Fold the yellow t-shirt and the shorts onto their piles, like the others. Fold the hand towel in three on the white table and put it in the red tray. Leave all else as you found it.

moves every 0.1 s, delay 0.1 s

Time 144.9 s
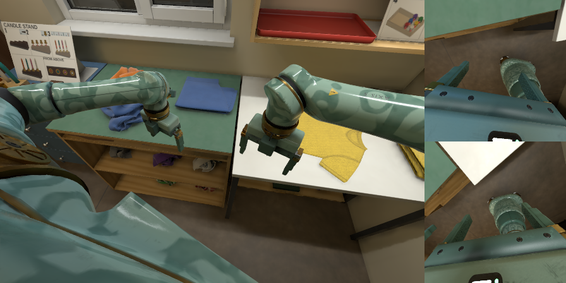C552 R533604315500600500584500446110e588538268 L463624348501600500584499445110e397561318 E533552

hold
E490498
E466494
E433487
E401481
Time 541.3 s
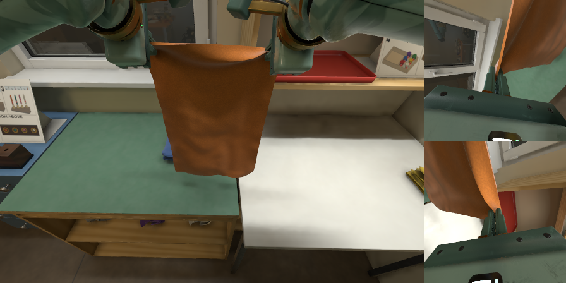C545 R529536347501558581501419558004e603521295 L471533347501558581500581442004e407528299 E500546

B498444495
B499445496
B499448496
B499452496
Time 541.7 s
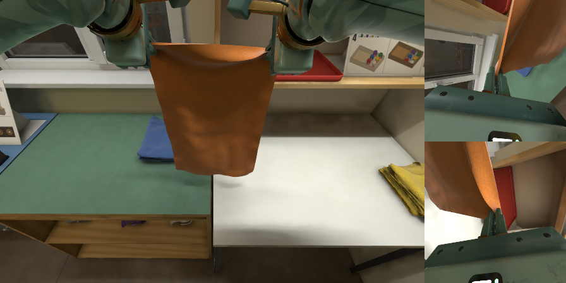C545 R529536347500558581501419558004e599521295 L471533347501558581500581442004e403528299 E500546

B499456497
B499462497
B499469497
B499475498
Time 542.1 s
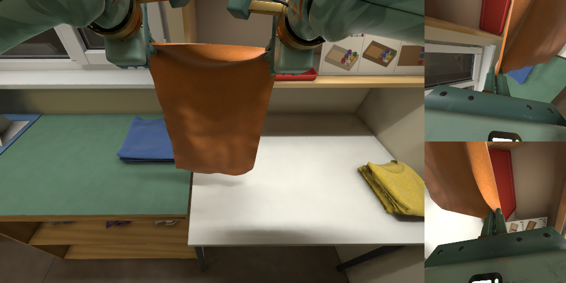C545 R529536347500558581501419558004e599521295 L471533347500558581500581442004e403528299 E500546

B499482499
B500490499
B501494500
B503487500
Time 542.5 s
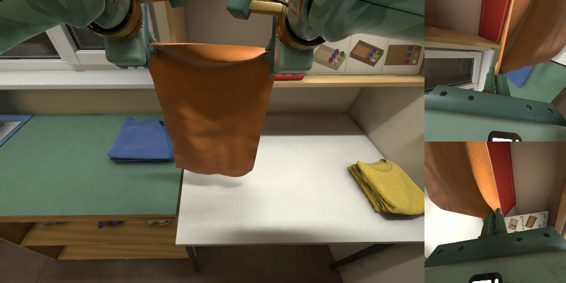C545 R529536347500558581501419558004e599521295 L471533347500558581500581442004e402528299 E500546

B506473500
B509459500
B512450499
B512449499
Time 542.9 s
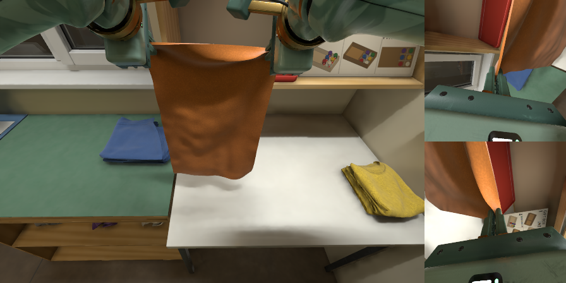C545 R529536347501558581500419558004e600520296 L471533347501558581501581442004e404528299 E500546

B511453500
B509462501
B506477500
hold
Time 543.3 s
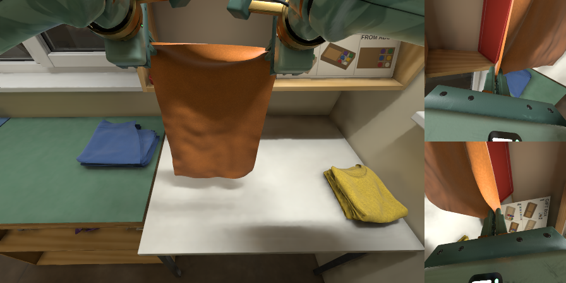C545 R529536347500558581501419558004e599521295 L471533347500558581500581442004e402528299 E500546

hold
hold
hold
hold
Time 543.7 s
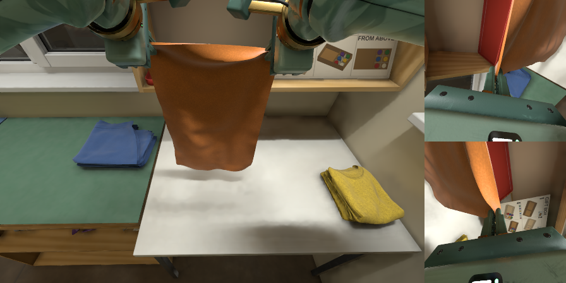C545 R529536347501558581501419558004e600521295 L471533347501558581500581442004e404528299 E500546

hold
hold
hold
hold
